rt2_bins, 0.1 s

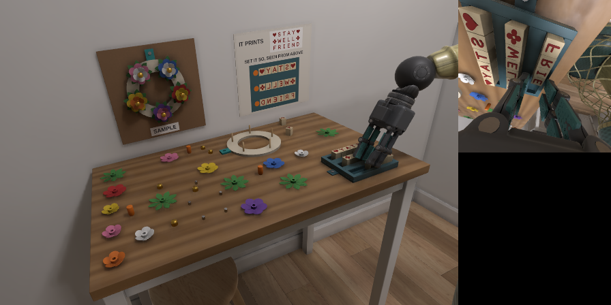R 518 -263 832, 7 49 -87, -99 16 1, 31. Base. Camera 123 391 1235, 77 -44 -46, -53 -84 -9

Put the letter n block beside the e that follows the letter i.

0 128 128 135 128 128 128 184 128 128 128
